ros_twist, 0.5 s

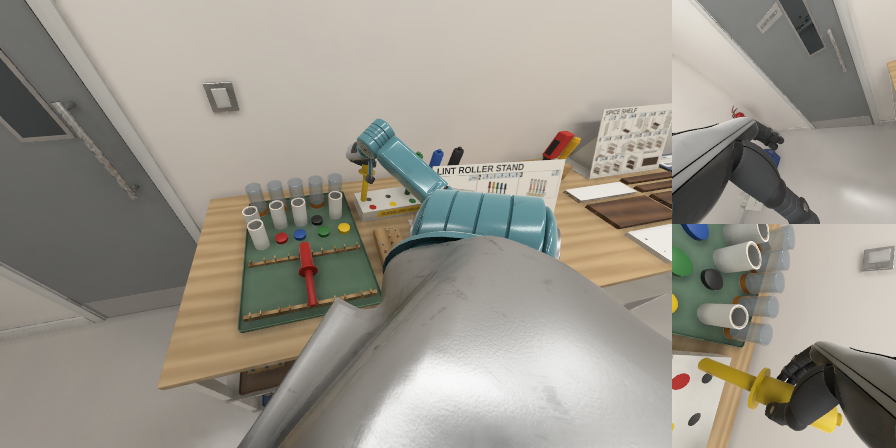R 340 -685 226, -15 -71 -69, 99 -12 -10, 30, tips 15 25 124, 21 69 125, 4 70 125. L 458 334 529, 0 0 -100, -100 0 0, 96, tips 15 12 123, 21 -106 124, 4 -106 125. Base. Head -58 46. Camera 78 -69 618, 37 -59 -72, -85 -53 0

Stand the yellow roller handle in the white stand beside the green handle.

right_twist: {linear: {x: -0.109, y: -0.159, z: -0.024}, angular: {x: -0.39, y: -0.09, z: -0.19}}
right_gripper: {position: 0.015}
right_thumb: {thumb_x: 0.000, thumb_y: 0.000, thumb_z: 0.000}
right_index: {index_x: 0.000, index_y: 0.000, index_z: 0.000}
right_middle: {middle_x: 0.000, middle_y: 0.000, middle_z: 0.000}
left_twist: {linear: {x: 0.000, y: 0.000, z: 0.000}, angular: {x: 0.00, y: 0.00, z: 0.00}}
left_gripper: {position: 0.096}
left_thumb: {thumb_x: 0.000, thumb_y: 0.000, thumb_z: 0.000}
left_index: {index_x: 0.000, index_y: 0.000, index_z: 0.000}
left_middle: {middle_x: 0.000, middle_y: 0.000, middle_z: 0.000}
cmd_vel: {linear: {x: 0.000, y: 0.000}, angular: {z: 0.000}}
head: {pan: 0.00, tilt: 0.00}
